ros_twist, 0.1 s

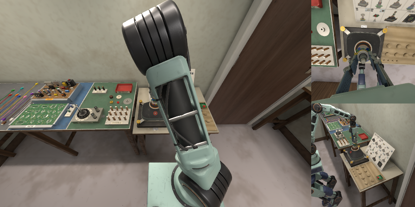R 521 138 256, 1 0 -100, 32 -95 0, 40. Base. Camera -2 135 752, 66 0 -75, 0 -100 0

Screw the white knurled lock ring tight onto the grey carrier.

twist: {linear: {x: 0.000, y: 0.000, z: 0.000}, angular: {x: 0.00, y: 0.00, z: 0.00}}
gripper: {position: 0.032}
cmd_vel: {linear: {x: 0.000, y: 0.000}, angular: {z: 0.00}}
